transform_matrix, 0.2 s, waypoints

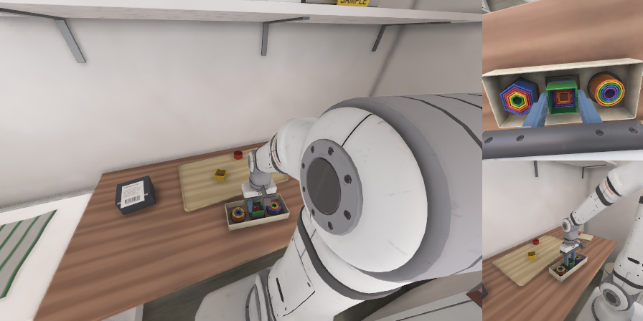R 331 -62 42, 0 0 -100, 13 99 0, 43. Base. Camera 5 121 560, 74 -27 -62, -34 -94 0
matrix: -0.992 0.127 -0.004 0.331 0.127 0.992 0.001 -0.062 0.004 0.000 -1.000 0.042; gripper: 0.043
base: 0.000 0.000 0.000

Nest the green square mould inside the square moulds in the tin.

matrix: -0.992 0.127 0.004 0.331 0.127 0.992 -0.002 -0.062 -0.004 -0.002 -1.000 0.030; gripper: 0.058
